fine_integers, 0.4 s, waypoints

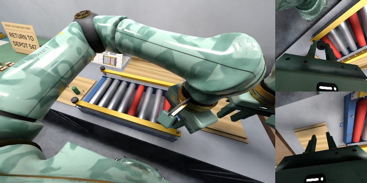R 400 -243 157, 1 -1 -100, 0 100 -1, 33. L 320 -58 173, 1 2 -100, 78 62 2, 29. Base. Head 17 52. Camera 178 22 467, 59 18 -78, 30 -95 0
39961,-24346,15669,60,31338,-101,3337,32029,-5769,17252,-13606,-28304,-277,2890,0,0,0,3017,9019

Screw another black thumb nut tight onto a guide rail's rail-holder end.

39942,-24347,15663,60,31334,-84,3337,31120,-9484,16167,-13426,-28461,-176,0,-13,-6,-2,2999,9025
